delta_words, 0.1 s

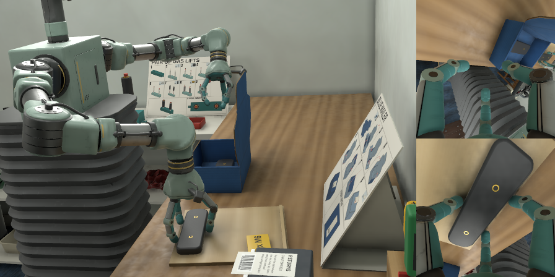R -99 557 1060, 0 100 0, -100 0 9, 84, tips 0 -50 147, 43 25 146, -43 25 146. L 1 411 1696, -7 87 -49, 65 -34 -68, 62, tips 0 39 147, 34 -19 147, -33 -19 147. Base. Camera 583, -3 30 95, 100 9 0

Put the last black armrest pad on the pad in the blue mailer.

R right 0 close 15t500503500i490494500m510494500 L open 1t500500500i500500500m500500500 B500500500
